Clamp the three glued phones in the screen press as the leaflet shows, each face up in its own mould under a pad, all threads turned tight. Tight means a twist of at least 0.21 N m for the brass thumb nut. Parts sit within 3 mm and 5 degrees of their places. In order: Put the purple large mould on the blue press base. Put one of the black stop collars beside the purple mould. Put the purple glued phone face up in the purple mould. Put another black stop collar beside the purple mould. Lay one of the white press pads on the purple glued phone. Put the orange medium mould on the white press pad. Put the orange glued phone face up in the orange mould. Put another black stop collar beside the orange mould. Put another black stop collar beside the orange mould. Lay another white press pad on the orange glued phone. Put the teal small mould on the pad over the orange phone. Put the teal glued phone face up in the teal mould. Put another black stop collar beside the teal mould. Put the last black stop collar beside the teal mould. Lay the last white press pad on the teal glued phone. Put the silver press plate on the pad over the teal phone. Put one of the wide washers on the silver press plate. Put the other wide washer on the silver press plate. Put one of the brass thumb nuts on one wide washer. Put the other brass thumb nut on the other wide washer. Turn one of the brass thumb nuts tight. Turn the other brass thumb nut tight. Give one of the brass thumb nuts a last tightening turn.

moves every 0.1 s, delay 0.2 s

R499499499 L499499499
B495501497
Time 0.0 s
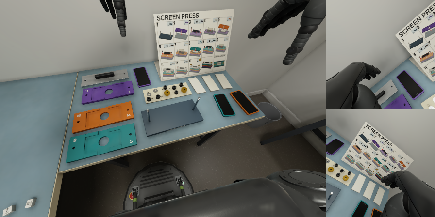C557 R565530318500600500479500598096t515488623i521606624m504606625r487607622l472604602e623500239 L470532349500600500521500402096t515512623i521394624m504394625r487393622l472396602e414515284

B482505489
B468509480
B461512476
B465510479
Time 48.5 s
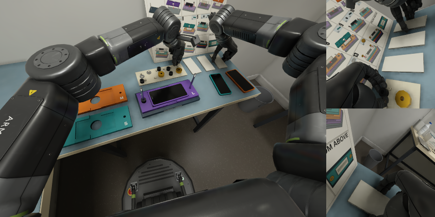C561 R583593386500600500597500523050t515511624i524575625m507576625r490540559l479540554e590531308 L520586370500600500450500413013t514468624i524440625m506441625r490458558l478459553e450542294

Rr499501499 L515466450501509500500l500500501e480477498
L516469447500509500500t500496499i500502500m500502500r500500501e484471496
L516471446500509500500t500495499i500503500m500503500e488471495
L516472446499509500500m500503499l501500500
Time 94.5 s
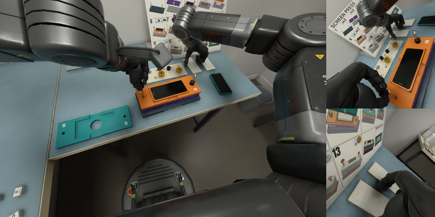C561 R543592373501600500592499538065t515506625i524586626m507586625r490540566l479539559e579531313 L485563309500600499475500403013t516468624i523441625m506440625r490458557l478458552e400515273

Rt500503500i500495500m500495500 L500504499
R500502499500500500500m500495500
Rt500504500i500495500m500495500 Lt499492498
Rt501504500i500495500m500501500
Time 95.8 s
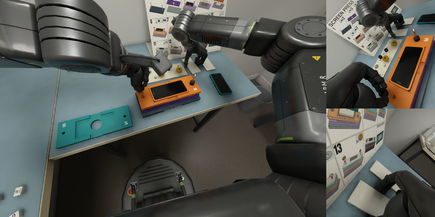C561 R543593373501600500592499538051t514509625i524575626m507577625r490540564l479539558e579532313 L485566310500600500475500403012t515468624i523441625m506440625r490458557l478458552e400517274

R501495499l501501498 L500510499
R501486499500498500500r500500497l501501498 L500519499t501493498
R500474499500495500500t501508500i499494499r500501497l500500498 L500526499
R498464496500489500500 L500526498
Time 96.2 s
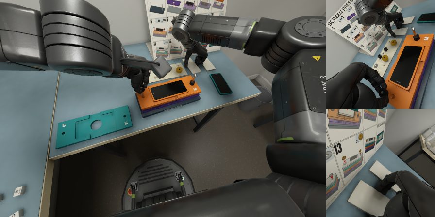C561 R543593373501600500592499539050t515510624i524575625m507576625r490540561l479540555e579532313 L485568309500600500475500403012t515468624i523441625m506440625r490458557l478458552e400517274

R495459492500484500500l500501498e512478491 L500521498e501508503
R489461483500480500500 L500513498t500496499i500502499m500502499e502504502
R483468473500478500500r500501499 L500507499t500501500i500501500m500501500
R477475465500478500500 Li500499500m500499500
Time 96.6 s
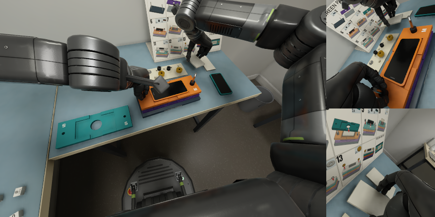C561 R542580371500600500585500552050t515510624i524574625m507575625r490541558l478541553e583527311 L485578309500600499475500403013t515468624i523441625m506440625r490458557l478458552e400522276

R475478462500478500500 Lt500502500i500498500m500499500
R473478460500478500500 L500496499t500502500i500497500m500498500
R473479459500478500500 L500489499t500503500i500497500m500497500
R473478459500478500500e504487493 L499476499t500504500i500493500m500493500r500501502l500501502
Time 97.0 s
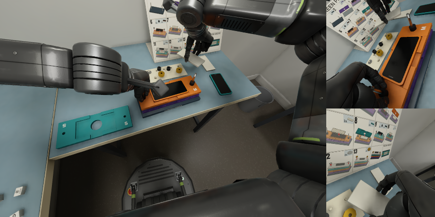C561 R534571359501600501567499574050t515510624i524574625m507575625r490542558l479541552e588521307 L485579310500600499475500403016t515470624i523439625m506438625r490458557l478458552e400523276

R474479460499479500500e502485493 L499462499m500495500r500501504l501502505
R474479460499478500500 L495452499i500496500
R474480460499478500500 L488450498l500500503
R475482463500478500500 L473458499r500500502l500500502
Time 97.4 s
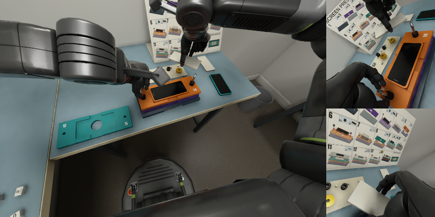C561 R524564344501600501544499590050t515510624i524574625m507575625r490542558l479541552e590516304 L485570310500600500475500403026t515474624i523433625m506432626r490459560l478460555e400519275

R477487466500478500500 L457472498l500501502
R479495469499478500500 L445484498r500500502l501501502
R481501472499478500500 L441488497r500500502e458512457
R484509476499478500500 L440489497r500500502
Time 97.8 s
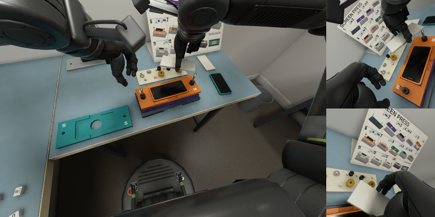C561 R515558331501600501516499599050t515510624i524574625m507575625r490542558l479541552e590512303 L474556309500600500475500403027t515474624i523432625m506432626r490459563l478461558e393514267

R488516481500478501500 L441488497r500500502
R492525485500478501500 L441489498
R494531490500479501500e514520501 L442489498r500501501
R497533493499481500500 L442488498
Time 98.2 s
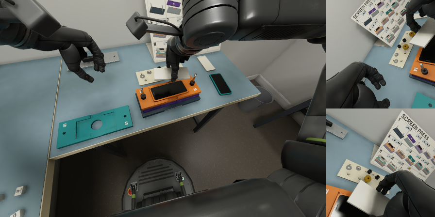C561 R510562323500600500488500599050t515510624i524574625m507575625r490542558l479541552e592514303 L452552309501600500475500403027t515474624i523432625m506432626r490459565l479461559e378520250

R499527496500485500500 L443488498
R500518498500491500500 L451489498
L463492498
L478495498
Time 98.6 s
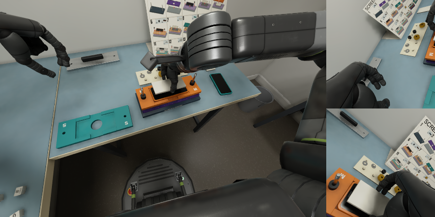C561 R508574320500600500466500594050t515510624i524574625m507575625r490542558l479541552e596521304 L430548308501600500475500403027t515474624i523432625m506432626r490460566l479461559e370527235

L490497499e499499494
hold
hold
hold
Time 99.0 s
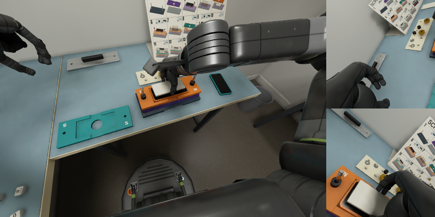C561 R508575321500600500464500593050t515510624i524574625m507575625r490542558l479541552e597523304 L422547308500600500475500403027t515474624i523432625m506432626r490460566l479461559e368530230

hold
hold
R501499499 L502498499
hold
hold
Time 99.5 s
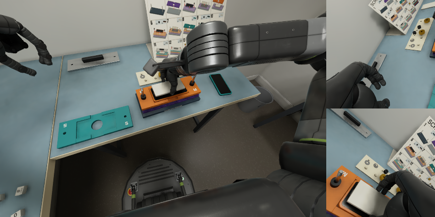C560 R508576321500600500464500593050t515510624i524574625m507575625r490542558l479541552e597523304 L422547308500600500475500403027t515474624i523432625m506432626r490460566l479461559e368529230

hold
R503503499500499501500 L501499500
R504507499500499502500t501506500i500495500
R505509499t500502500i500498500m500499500
R503507500t500499500i500501500m500501500
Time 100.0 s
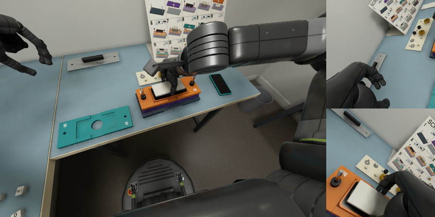C560 R509576321500600500464500593050t515510624i524574625m507575625r490542558l479541552e598525304 L422547308500600500475500403027t515474624i523432625m506432626r490460566l479461559e369529230

R502503500501500501500t500499500i500502500m500502500 L501499499
Rt500498500i500502500m500503500
Rt500498500i500502500m500503500
R500498499t500495500i500507500m500507500r500500501l500499501
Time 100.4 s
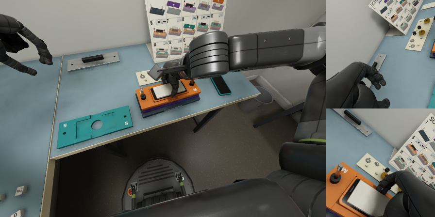C560 R509579321498600500463499593053t514509624i524576626m507577625r490542558l479541552e599526303 L422547308500600500475500403027t515474624i523432625m506432626r490460566l479461559e368529230

R500496499t500493500i500512500m500511500r500499504l500500503
R500492499l500498505
R501490499t501498500
R501490499t501502500r500500502l500500502
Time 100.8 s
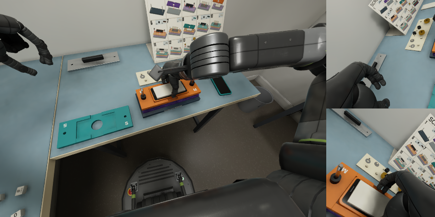C560 R509579321498600501463499593064t514504624i524583626m507584625r490541559l478541553e599526303 L422547308500600500475500403027t515474624i523432625m506432626r490460566l479461559e368529230

R501493500r500500502l500500502
Rt500502500r500500502
Rr500500502
Rr500500502l501500501
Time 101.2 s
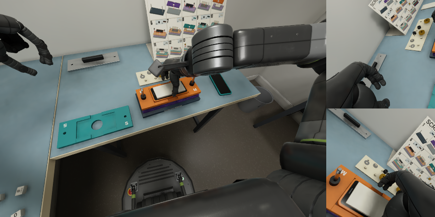C560 R509576321498600501463499593071t515503624i524589626m507589625r490541563l478540557e599525303 L422547308500600500475500403027t515474624i523432625m506432626r490460566l479461559e368529230

Rr500500502
hold
hold
R502499499l500499500
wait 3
